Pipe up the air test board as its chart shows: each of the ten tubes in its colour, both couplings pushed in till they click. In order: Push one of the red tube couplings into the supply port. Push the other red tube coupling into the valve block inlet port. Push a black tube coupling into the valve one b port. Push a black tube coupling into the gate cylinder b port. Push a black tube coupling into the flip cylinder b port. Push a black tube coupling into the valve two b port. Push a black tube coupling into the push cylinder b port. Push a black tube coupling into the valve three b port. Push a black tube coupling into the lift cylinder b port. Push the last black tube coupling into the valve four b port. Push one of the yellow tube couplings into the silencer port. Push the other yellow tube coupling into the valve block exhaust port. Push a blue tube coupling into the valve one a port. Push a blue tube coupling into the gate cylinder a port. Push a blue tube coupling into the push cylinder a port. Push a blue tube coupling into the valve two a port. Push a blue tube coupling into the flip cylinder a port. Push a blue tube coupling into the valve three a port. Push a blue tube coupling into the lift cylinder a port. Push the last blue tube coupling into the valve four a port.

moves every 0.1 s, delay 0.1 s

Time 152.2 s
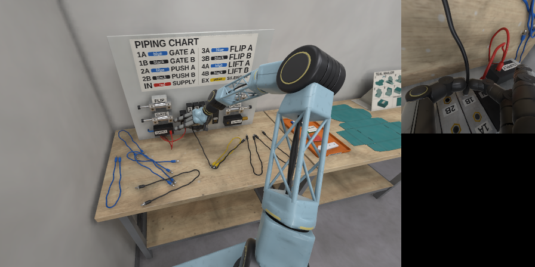C539 R483659453447582523416453474002t500484657i530604673m500510659r470603674e566539353 E484540

R499499502t500493501i500522483m500510501r500522483
R500498499t500488502i500520485m500515501r500516487
R501497494t500488502i500511491m500515501
R503494487500500500500t500491500i500505496m500507500
R505489481t500498499m500501500r500505496
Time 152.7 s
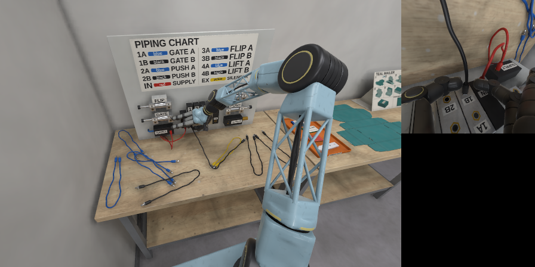C539 R484658451447582523416453473027t500474659i530624658m500525660r470620661e567537350 E484540

R508482475t500501499
R513477471500500499500t500502500e501475468
R521474472499500497500i500502498m500499500e499473463
R530474475499500496500e499475462
R540476482499501494500e498478464
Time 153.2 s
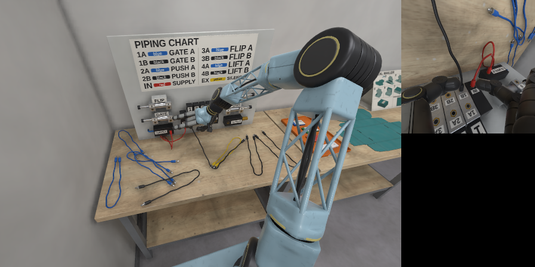C539 R491647438450583524414456474027t500474658i530623659m500524660r470625657e569524332 E484540

R547478488498501493500e497481468
R550482493498501492500
R552486498498501492500
R553491503497501491500
R554495508497501490500
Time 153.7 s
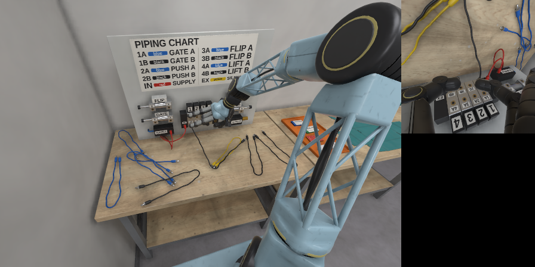C539 R518637433461589523409467476026t500474658i530623659m500524660r470625657e568517320 E484540

R554499512498502490500
R553502514498502491500
R550507518497502491500
R547513522497502491500
R543519526498502491500
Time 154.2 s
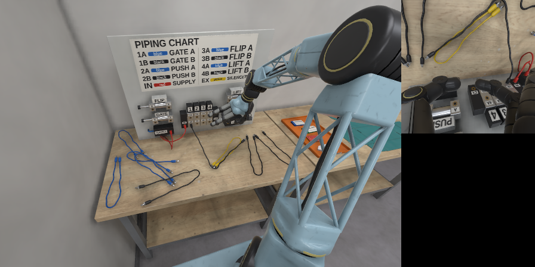C539 R546638440477595520404481480026t500474658i530623659m500524660r470625657e570521325 E484540

R540524529499503491500
R535529529499503492500
R530532526499502493500
R522534519499501495500
R514533513500501497500
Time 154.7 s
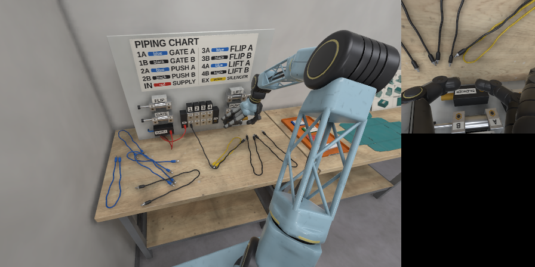C539 R565653454490598517402492484026t500474658i530623659m500524660r470625657e574532341 E484540

R507526506500501498500
R502517502
R500508500
hold
hold
